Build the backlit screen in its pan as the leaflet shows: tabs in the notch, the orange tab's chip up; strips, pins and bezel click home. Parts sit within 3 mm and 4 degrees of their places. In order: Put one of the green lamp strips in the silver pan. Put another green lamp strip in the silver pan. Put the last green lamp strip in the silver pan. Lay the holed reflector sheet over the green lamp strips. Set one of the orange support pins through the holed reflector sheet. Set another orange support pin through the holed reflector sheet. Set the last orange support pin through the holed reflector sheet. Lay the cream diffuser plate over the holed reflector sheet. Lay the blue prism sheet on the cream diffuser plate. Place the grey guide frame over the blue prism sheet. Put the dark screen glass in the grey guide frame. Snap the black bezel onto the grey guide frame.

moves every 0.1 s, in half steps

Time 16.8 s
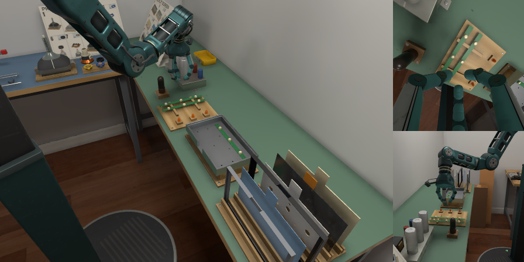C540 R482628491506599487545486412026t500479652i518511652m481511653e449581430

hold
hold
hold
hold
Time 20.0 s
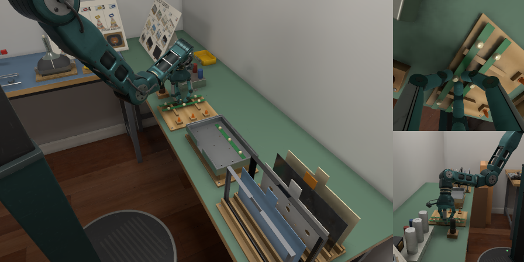C540 R482656491506599488544486411015t500479653i512507654m489506654e448605429

R500500500500498500500i493496499m502499499
R500498500i493496499
R501492498499500502500t500505498i493496496m506496496
R503486492499504502500t500509496i489494492m511493494
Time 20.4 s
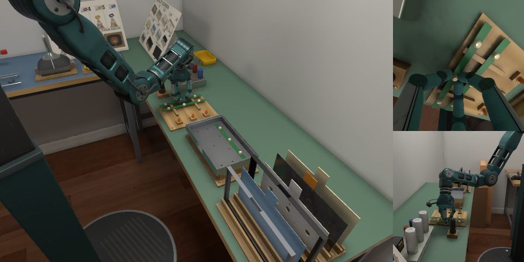C540 R482654491505599487544486411008t500479653i507504653m492504652e449605429

R509476482500512500500t500513494i486492489m515492491
R515470471500520500500i488493492
R521468461500528500500t500510496i488493492
R524470451498534499500
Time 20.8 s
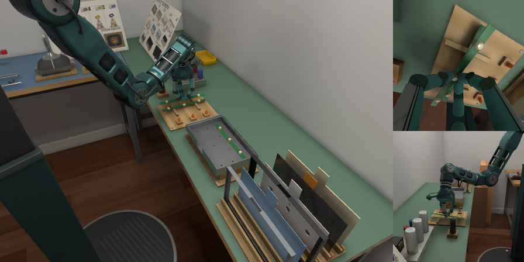C540 R486648484503599487529487405005t500481651i506503652m494504651e449606426

R527472446498538499500
R527472444500538500500
R527474444500538500500
R528476442498538499500
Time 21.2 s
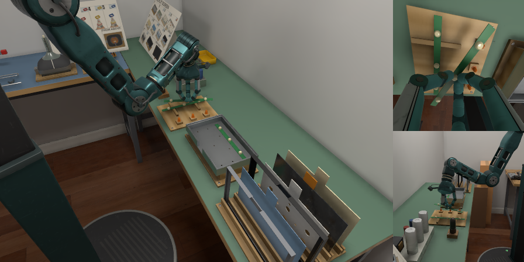C540 R492642472499599487502487401005t500481652i506503652m494504651e449608420

R529478438498538499500
R530480436498538499500
R530484436500538500500
R531486435500538500500
